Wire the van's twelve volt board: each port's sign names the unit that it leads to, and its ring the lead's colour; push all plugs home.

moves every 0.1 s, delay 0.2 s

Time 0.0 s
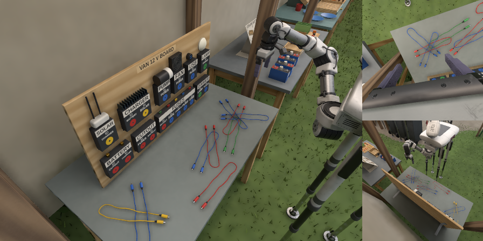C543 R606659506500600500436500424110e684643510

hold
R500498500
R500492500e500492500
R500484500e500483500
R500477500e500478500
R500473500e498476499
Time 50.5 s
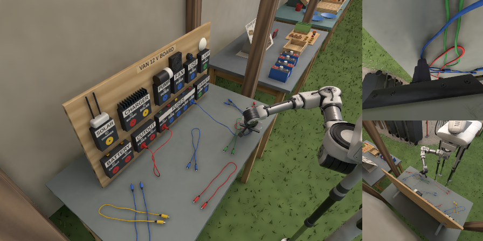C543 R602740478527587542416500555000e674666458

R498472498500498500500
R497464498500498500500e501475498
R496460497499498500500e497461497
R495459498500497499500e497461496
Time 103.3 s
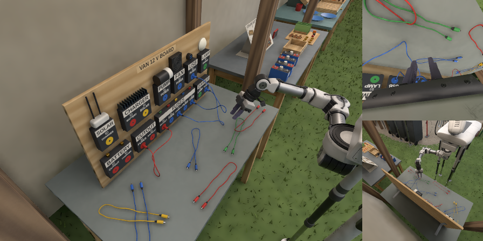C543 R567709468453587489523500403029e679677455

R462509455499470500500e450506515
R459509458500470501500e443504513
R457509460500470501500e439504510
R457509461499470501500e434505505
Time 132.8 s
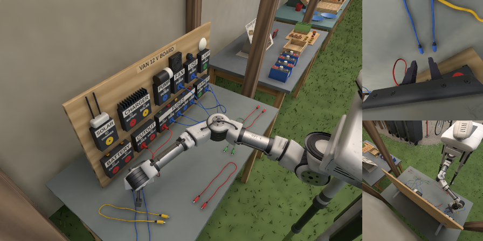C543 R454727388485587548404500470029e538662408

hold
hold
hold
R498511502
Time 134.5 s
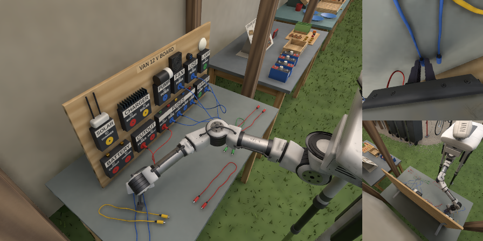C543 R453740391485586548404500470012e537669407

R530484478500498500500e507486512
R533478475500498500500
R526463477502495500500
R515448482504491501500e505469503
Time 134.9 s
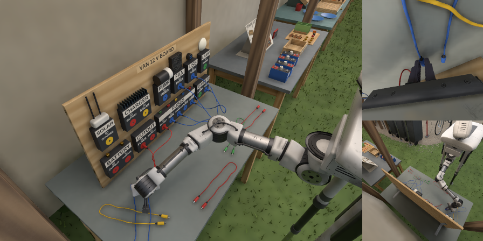C543 R462735384484586548405499468012e540664412

R505438486505489502500e505462499
R499434488506488502500e506461497
R497434490506488502500e507463496
R496434490506487503500e509464496
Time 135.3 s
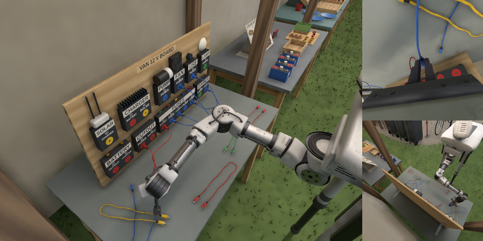C543 R468712376475583550410499456012e543650413

R496433490505487504500e511465496
R496433490505487504500e512466495
R496433490505487504500e512469495
R497434489505488504500e507482497
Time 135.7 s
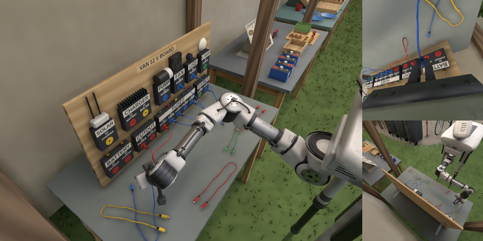C543 R466683372461577550420500439012e547634411

R497435489505488505500
R496437489505488505500e504488495
R497439489504489505500e503490495
R497443490504490506500e503489494
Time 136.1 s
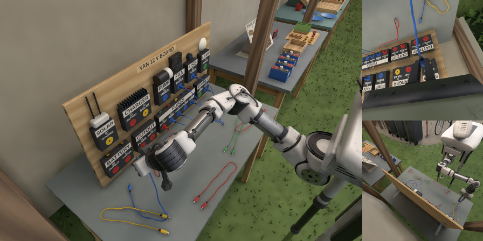C543 R464655367447571547433500426012e550627409

R497446491504491506500e501493494
R498448491504491506500e500495493
R498452491504492506500e497498492
R498454492504493506500e500494492
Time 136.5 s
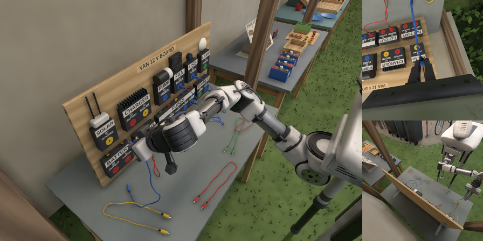C543 R463630363435564542445500416012e551623406

R498456492503493506500e499495491
R499455492503493507500e498496491
R499456492503493507500e496498489
R498456492503493506500e497496488
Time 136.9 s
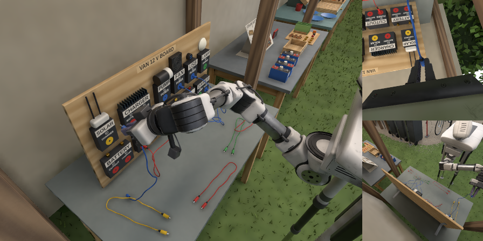C543 R462610359426556537455500411012e550621402

R498456491502492506500e496497486
R499455491502492507500e495497485
R499456491502493507500e494498483
R500456492502493507500e494497481
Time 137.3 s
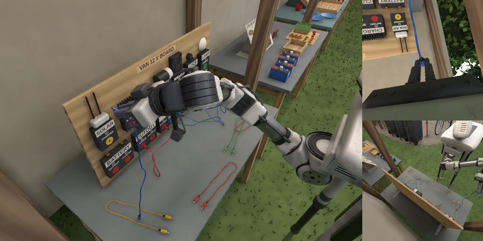C543 R462591356417547531465500406012e548620396

R503456496502493507500e498495486
R509460503502494508500e500497494
R522482520e499510516
R532509538501501503500
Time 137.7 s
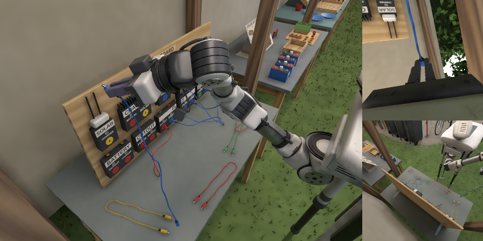C543 R462572353410538523475500403012e546618390

R537525548500504501500e510524554
R538532549500505498500e515524553
R538535546499505496500e519523549
R536539544499505495500e532516553
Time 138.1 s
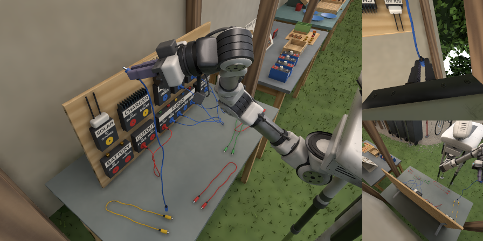C543 R476576369409533525474500404012e550628409

R534544543498505493500e547507556
R533547542498505492500e557502553
R533549539497505491500e563501546
R532550537496505490500e568499539
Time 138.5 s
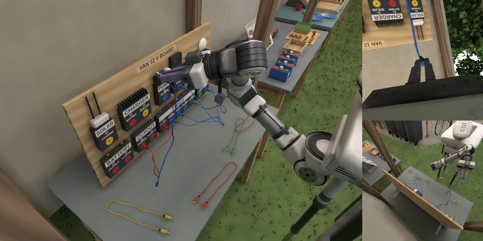C543 R492592387413540530467500405012e568633432

R531550537496505490500e561506531
R531550537496505490500e556511525
R531550537496505490500e553516521
R531549538496506490500e554516517
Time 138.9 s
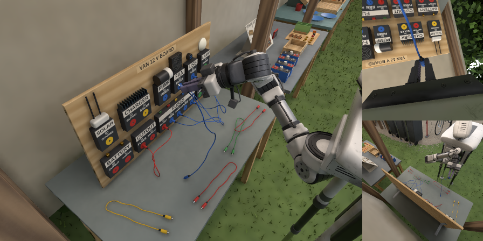C543 R506614403422552534460500408012e595636446

R532549537496505491500e552522514
R532548537496505491500e548526511
R531548537495505491500e542531508
R531549537495506491500e550524503
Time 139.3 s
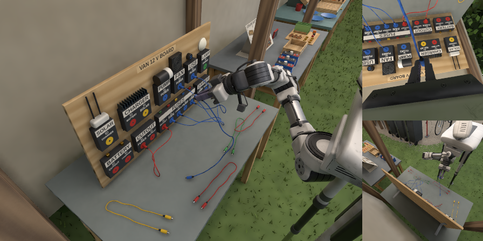C543 R520635419432564536454500411012e618645452

R532549536495505491500e551524499
R533548536495505492500e545531497
R531548536495505492500e539536496
R530548537496505492500e536535493
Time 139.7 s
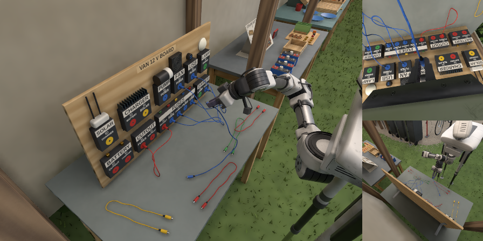C543 R534656434443574535447500415012e638658452

R530548537496504493500
R529548537496504494500
R528548538497503495500
R526547538498502496500e530533482
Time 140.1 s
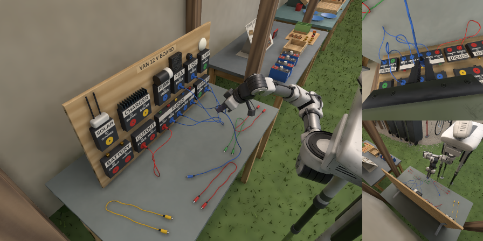C543 R547677450453582533442500419012e653675448

R523547539498501497500e525530482
R518546541498500497500e518529484
R504543545e500528492
R487538546e483523502
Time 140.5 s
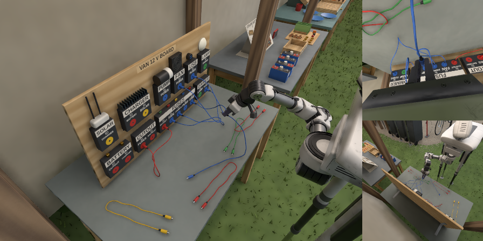C543 R558698466458585531440500420012e663689440

R467528541500501499500e468510514
R455516534e459499520
R466507519e469495515
R486501506
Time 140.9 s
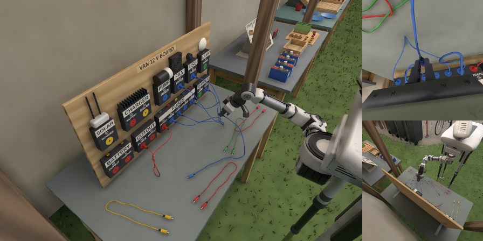C543 R551712485460587530440500420012e652694444

hold
hold
hold
hold
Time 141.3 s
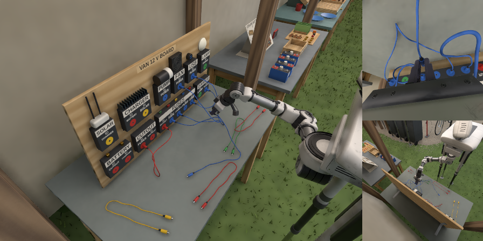C543 R545713488460587531439500421012e649694446

R499499500
hold
hold
hold
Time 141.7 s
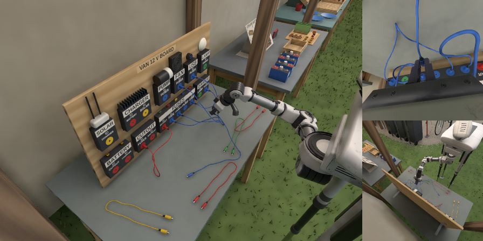C543 R545713488460587531439500421012e649693446

R474503502500501500500
R449506504500502500500
R447509509500500500500
R462507514e467494508
R479503511500498501500
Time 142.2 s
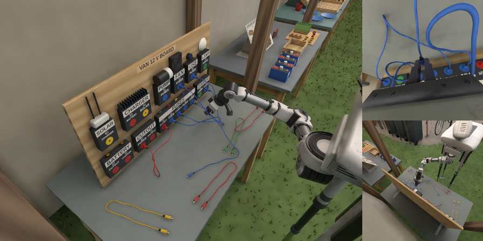C543 R531715490461587531438500421012e635692450

R490501505
R496501502
hold
R500500500
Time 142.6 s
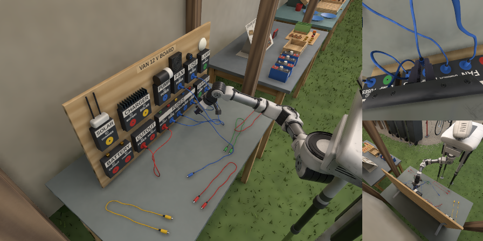C543 R523717494460587530440500420012e630691452

hold
hold
hold
hold
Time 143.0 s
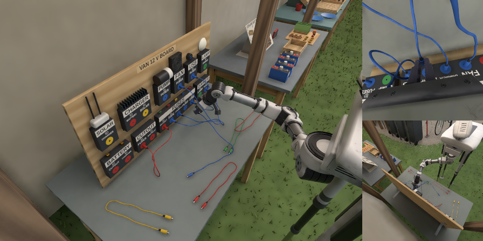C543 R523717494460586530440500420012e630691452

R501501500
hold
hold
hold
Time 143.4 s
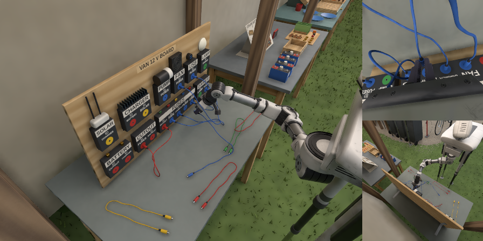C543 R523717494460587530440500420012e630691451

hold
R493500505
R486500509
R483500511
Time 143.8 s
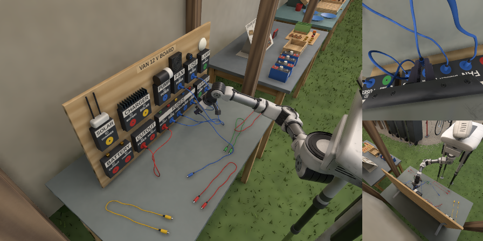C543 R522717495460587530440500420012e629691452

R483500511
R487499510501500500500
R490499507
R492500506
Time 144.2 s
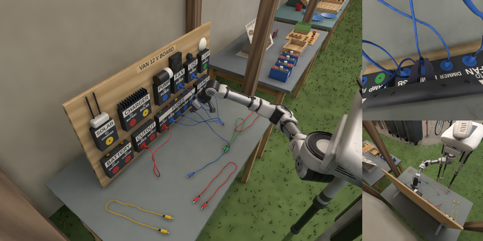C543 R516717499460587530440500420012e621689453

R493500505
R494500505e494495501
R494500505e494495501
R494500505e493496501
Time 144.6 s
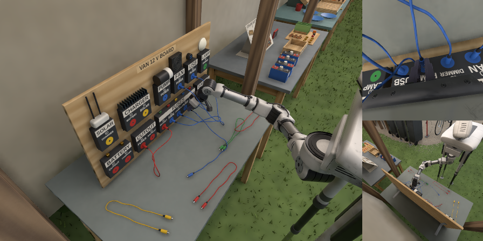C543 R513717502460586530440500420012e618688453

R493501504
R492500506
R492501506
R494501505
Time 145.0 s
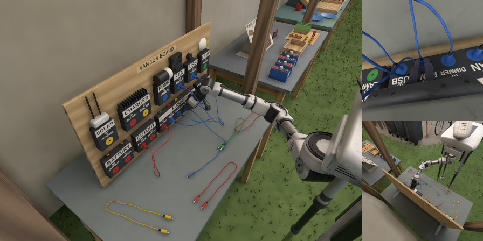C543 R511717503461587530440500420012e615687453

hold
hold
hold
R497500502501500501500
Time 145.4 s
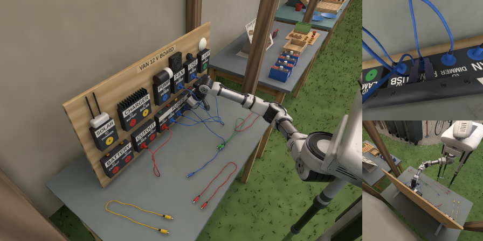C543 R510717503461587529440500420012e614686453

R499499501501500500517
R500499500
hold
hold
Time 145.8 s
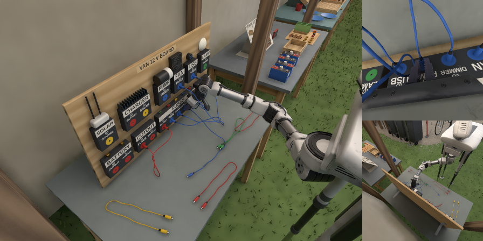C543 R510717503462588529440501420018e614686454

R501499500
R509490498
R520480495
R534476494
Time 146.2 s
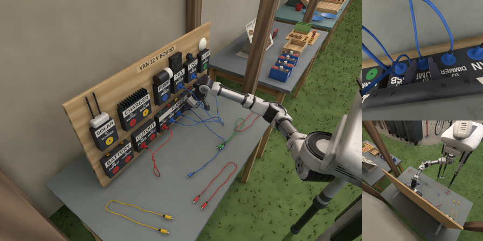C543 R512715503461587530440501420029e616686454

R544479492e540495499
R551485485499498500500
R554489476499496499500
R553492469500495499500e551510486
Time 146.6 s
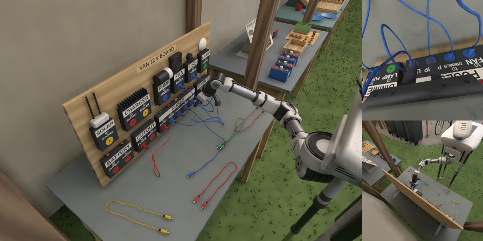C543 R529706499461587530441501420029e632685453

R550494463500494500500e549510483
R545495457499492500500e545510481
R538497451499489500500e538511480
R522500444499485499500e526512484
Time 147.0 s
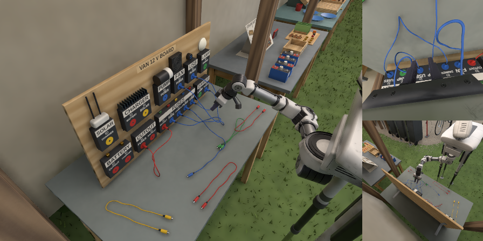C543 R550703483458587526448501415029e653690445

R506504439499481499500e514512489
R489507439499479500500e500510497
R478510440499478500500e486508504
R470512442499478500500e477507509
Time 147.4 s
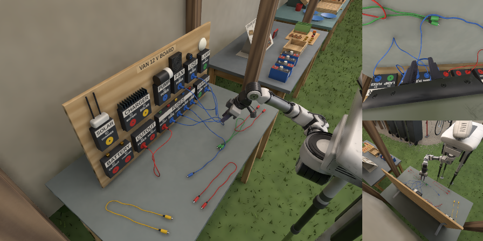C543 R553704458453587515471501404029e660695440

R467512444500478500500
R465513447500479500500
R464514449499479500500
R462516452499479500500e458504511
